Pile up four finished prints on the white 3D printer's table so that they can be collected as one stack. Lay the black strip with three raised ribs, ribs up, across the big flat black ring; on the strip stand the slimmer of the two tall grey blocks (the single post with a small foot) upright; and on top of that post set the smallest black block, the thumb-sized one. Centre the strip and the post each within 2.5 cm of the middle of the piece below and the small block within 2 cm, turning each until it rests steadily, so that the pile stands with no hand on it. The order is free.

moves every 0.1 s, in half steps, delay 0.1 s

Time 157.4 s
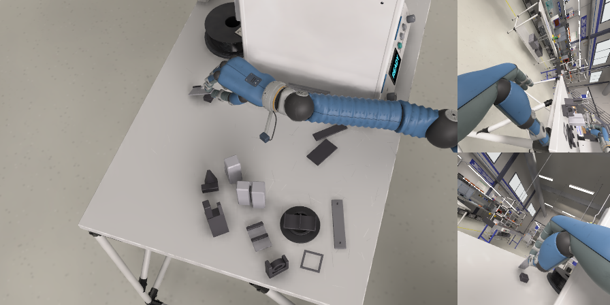C558 R455817502444572541442431543000t527562697i531587699m511572601r481569590e621812453 L530858308469497595588460527154t526517696i537333699m507332700r478331694e600784174

R522494500501502503500
R529494499
R532494500503500503500e514522523
R530494495501500503500
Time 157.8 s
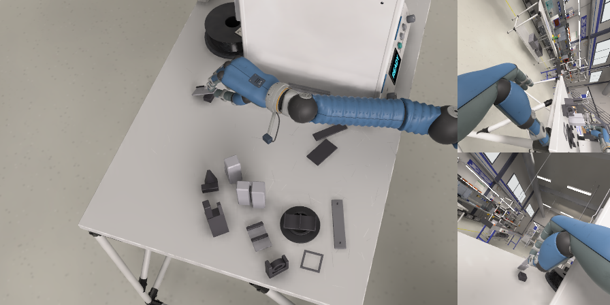C558 R458816502444571543444429543000t527562697i531587699m511572601r481569590e624813457 L530858308470497595588460527154t526517696i537333699m507332700r478331694e600784174

R526494493
R522494488498502499500
R519494486
R518494483497502497500
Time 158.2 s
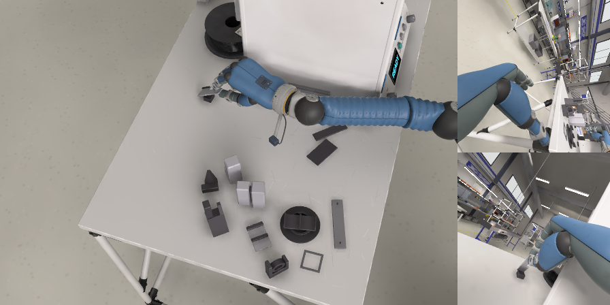C558 R462816500443569543445428543000t527562697i531587699m511572601r481569590e628816463 L530858308469497595588460527154t526517696i537333699m507332700r478331694e600784174

R517496485
R521494485499502497500
R525496480
R530496473499502497500
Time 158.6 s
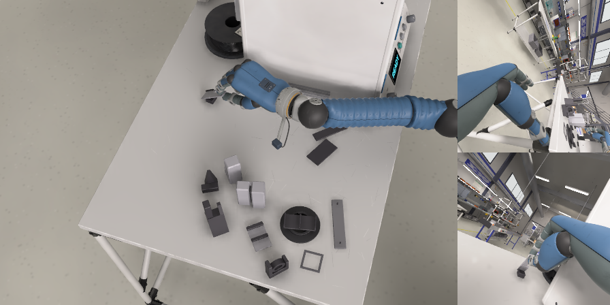C558 R465815497444570544445429544000t527562697i531587699m511572601r481569590e629816465 L530858308470497595588460527154t526517696i537333699m507332700r478331694e600784174

R535498467499502497500
R542498461e507514509
R545498458499502497500 Le489498511
R549498455499502497500
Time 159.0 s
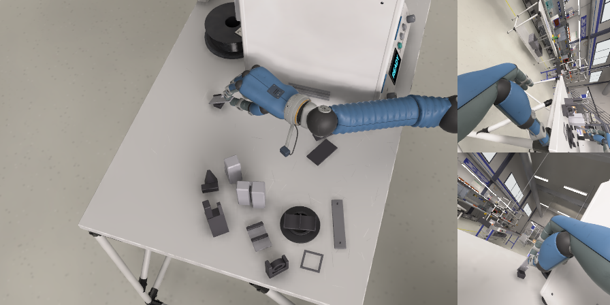C558 R472816490444570544446429544000t527562697i531587699m511572601r481569590e634818470 L530859308469497595587460527154t526517696i537333699m507332700r478331694e600784174

R548494457
R549498455499502497500e504510506
R546502456
R547500454497502497500
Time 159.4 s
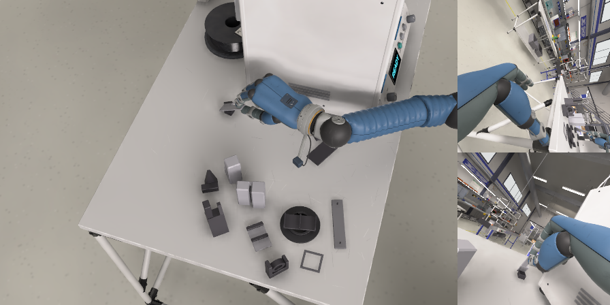C558 R479815482444570545447428545000t527562697i531587699m511572601r481569590e637818473 L530858308469497595588460527154t526517696i537333698m507332700r478331694e600784174

R548498457
R550496458
R550498458e503504503 Le488500508
R550498458e503506503
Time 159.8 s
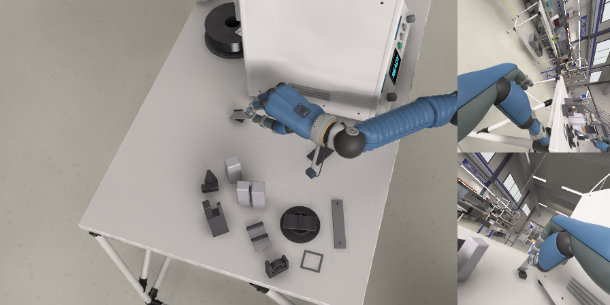C558 R489815473445570545447428545000t527562697i531587699m511572601r481569590e641820476 L530858308469497595588460527154t526517696i537333698m507332700r478331694e600784174

R550498458e503506503
R550498458e500502500
R550498456
R550498458
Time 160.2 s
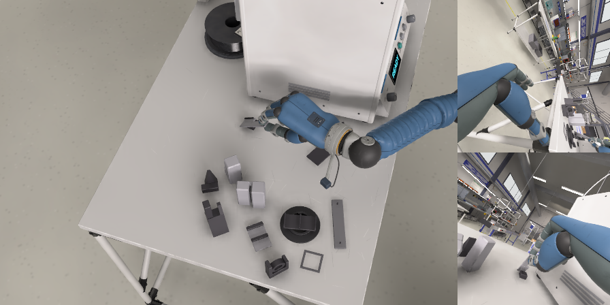C558 R498816465445570545447429546000t527562697i531587699m511572601r481569590e643821478 L530858308469497595588460527154t526517696i537333698m507332700r478331694e600784174

R550496458
R550496458e496502498
R550498458
R550498458
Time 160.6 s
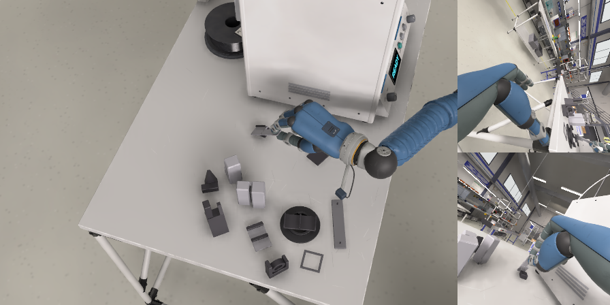C558 R506815458445570545447429546000t527562697i531587699m511572601r481569590e645820480 L530858308469497595588460527154t526517696i537333699m507332700r478331694e600784174

R550498458
R548498457e493500495
R547498459e489504491
R540498465
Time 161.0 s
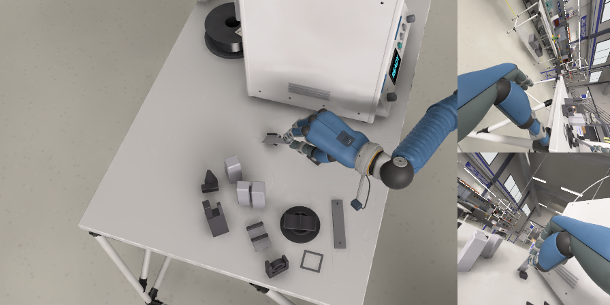C558 R514815450445570545447429545000t527562697i531587699m511572601r481569590e645820480 L530858308469497595588460527154t526517696i537333699m507332700r478331694e599784174

R535498471
R526498478
R519498484
R512498492
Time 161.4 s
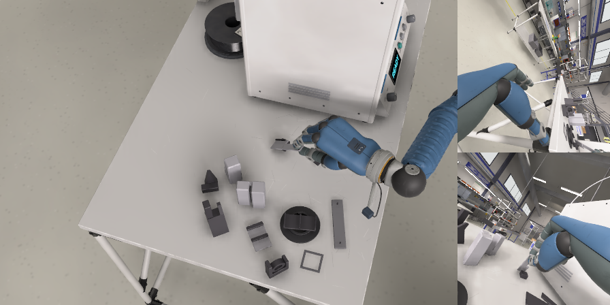C558 R520816444445570545446429546000t527562697i531587699m511572601r481569590e645820480 L530858308469497595588460527154t526517696i537333698m507332700r478331694e599784175

hold
hold
R504496502
hold
